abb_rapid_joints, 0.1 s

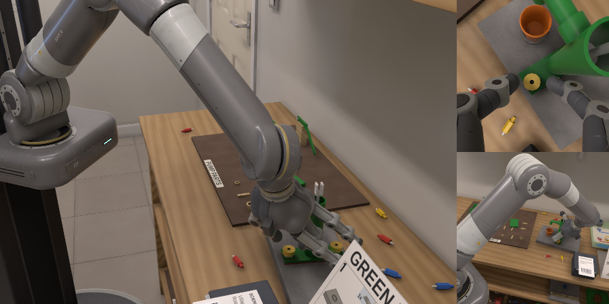R joints 13 41 -2 91 16 65 -46, 659 -28 84, 6 44 -90, 99 -13 0, 34, tips 0 -30 176, 30 124 157, 0 28 178, -30 125 157. Torso joints 741. Camera 818 -793 675, -31 83 -46, 94 35 0
MoveAbsJ [13.2,41.4,-1.6,91.3,15.7,65.1,-45.7], vmax, fine, tool0;
g_MoveTo 34.2;
Set_thumb [0.0,-29.7,175.7];
Set_index [30.3,124.5,156.5];
Set_middle [0.0,27.8,178.0];
Set_ring [-30.3,124.7,157.1];
Set_torso [740.5];

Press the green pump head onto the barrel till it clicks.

MoveAbsJ [13.2,41.5,-1.6,91.2,15.7,65.0,-45.7], vmax, fine, tool0;
g_MoveTo 34.5;
Set_thumb [0.0,-30.0,175.9];
Set_index [30.3,124.3,157.0];
Set_middle [0.0,27.9,177.7];
Set_ring [-30.3,124.2,156.6];
